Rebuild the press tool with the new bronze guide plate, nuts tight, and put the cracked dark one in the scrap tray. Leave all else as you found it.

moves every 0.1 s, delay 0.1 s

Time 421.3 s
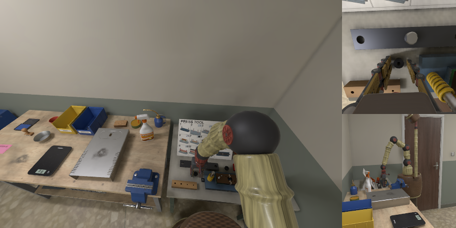C543 R545725338500600500600500491043e547562294

R502457499
R504450497500497500500
R511447497500491500500
R519449494499484500500
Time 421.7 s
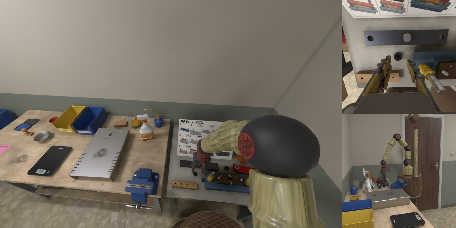C543 R546707338500600501600500494043e548552280

R530456492499475500500
R539466490499467500500
R547478488499460499500
R551487486499456499529
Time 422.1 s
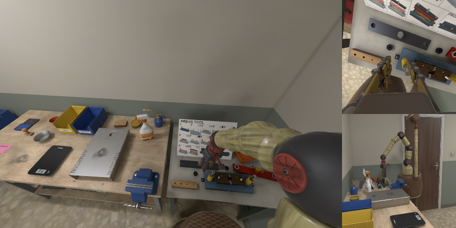C543 R559690335499600502594500534043e551545264

R552493485499455499500
R553496486499455499500
R551502486500456498500
R547509487500459498500
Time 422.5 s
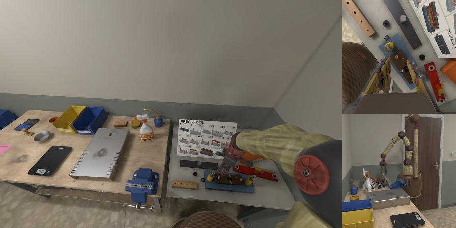C543 R581688329499600501553500585049e555544260

R537519489500467499500
R527528492499476499500
R515531495499486498500
R507527497500494498500
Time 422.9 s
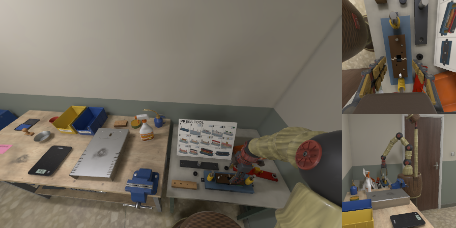C543 R595698326499600500512500599072e562547267

R502516497
R500505498
hold
hold
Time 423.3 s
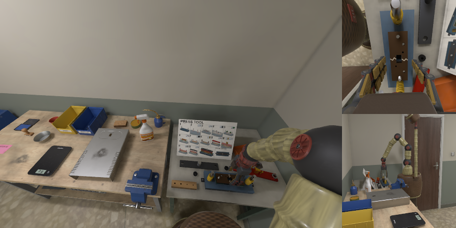C543 R596704325500600500510500600072e566550271

hold
hold
hold
hold
R499499499
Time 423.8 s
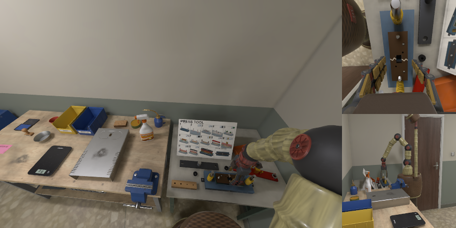C543 R596704325500600500510500600072e566550271

hold
hold
hold
R500509499
R501518499
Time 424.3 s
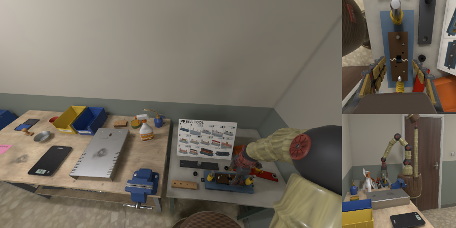C543 R596704325500600500510500600072e566550272

R501521499
R501517501501500500473
R499511499
R499504498
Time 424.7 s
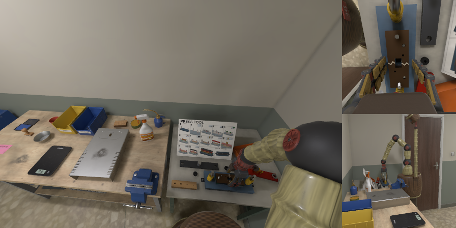C543 R596713325500600500510500600072e569554277

hold
hold
hold
hold
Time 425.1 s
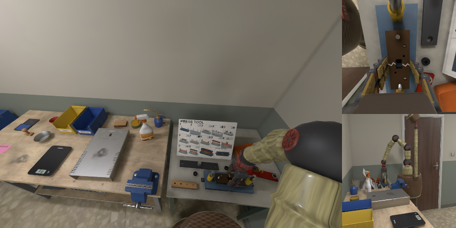C543 R596714325500600501510499600057e570554279

hold
R500491500
R500484500
R500478500
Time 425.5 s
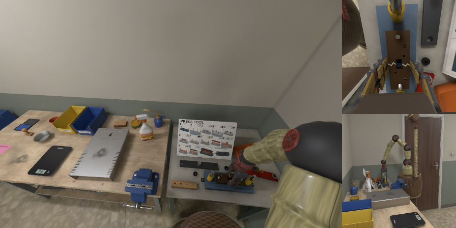C543 R596713325500600500510500600057e569554278

R500476499
R500477499500500500500
R500476500
R500483500
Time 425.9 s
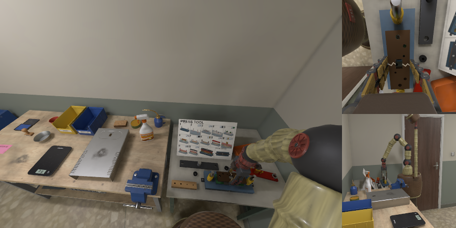C543 R596705325500600501510499600057e566550272

hold
R499496499
hold
R500493499
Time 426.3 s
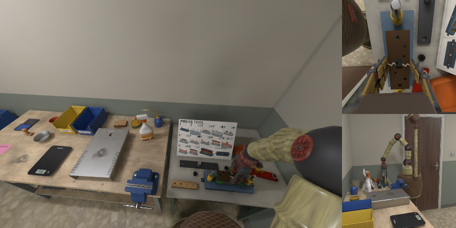C543 R596703325500600500510500600057e565549270

R500484499
R502472501
R507464505500499500500
R512463510500498500500
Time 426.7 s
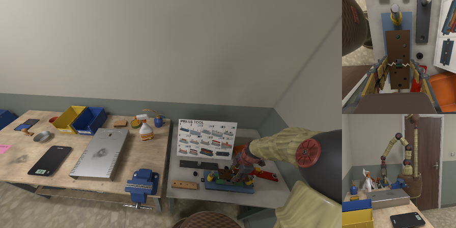C543 R596696325500600500509500600057e563547267

R521471518500497500500
R528483523500497500500
R534498528500496500500
R538507532501496499500
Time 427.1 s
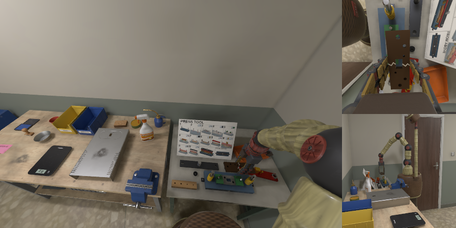C543 R606687334499600500505500600057e565546268

R540511532501495499500
R539512532501495499500
R538513532501495499500
R538513532501496499500
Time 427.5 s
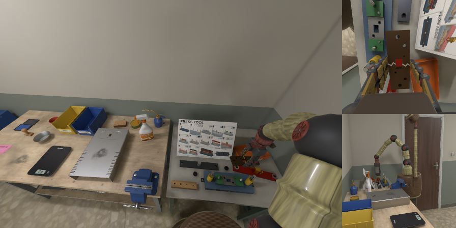C543 R623694347499600499497500600057e577554282

R538513532501496499500
R539513532501495498500
R539513532501495498500
R538513532501495499500
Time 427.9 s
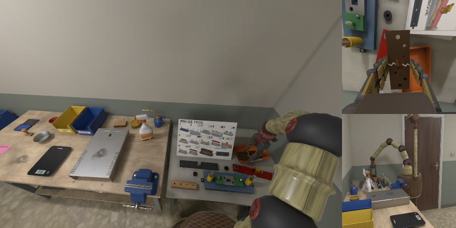C543 R639703361499600499490501600057e589565295

R537512532502495499500
R535511530502496499500
R528507523501497499500
R519503516501498499500
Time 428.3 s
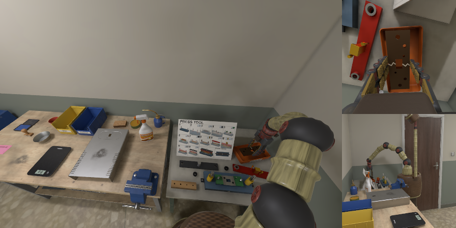C543 R655710374499600500484500599057e599579305

R509498508
hold
hold
hold
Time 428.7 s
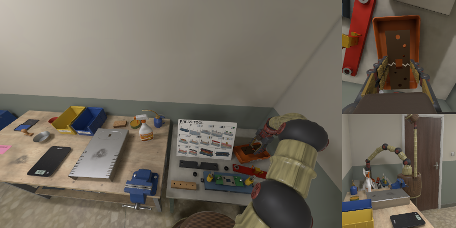C543 R659712377500600500482500598057e603584308

hold
hold
R499494500
hold
